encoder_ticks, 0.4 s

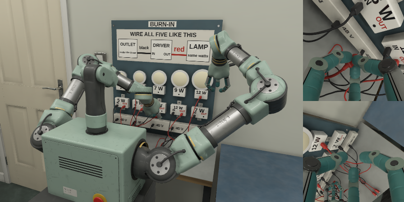R joints 150 51 -110 93 -109 109 3, 503 -328 373, 56 1 -83, -83 -2 -56, 23, tips 0 -19 147, 17 10 146, -17 10 147. L joints 132 8 -118 108 -126 72 77, 562 -24 176, 72 -6 -69, 68 -15 72, 5, tips 0 6 144, 12 -4 146, -12 -4 147. Torso joints 197. Base. Camera -505 -367 583, 91 32 -28, 34 -94 2
3752,2624,795,3104,813,3284,2085,23,0,-19,147,17,10,146,-17,10,147,3546,2135,704,3282,615,2869,2929,5,0,6,144,12,-4,146,-12,-4,147,197,0,0,2048

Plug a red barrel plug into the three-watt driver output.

3753,2624,795,3104,813,3285,2085,23,0,-19,147,17,10,146,-16,9,146,3510,2095,669,3183,552,2880,3009,0,0,1,141,-2,2,138,3,1,139,196,0,0,2048
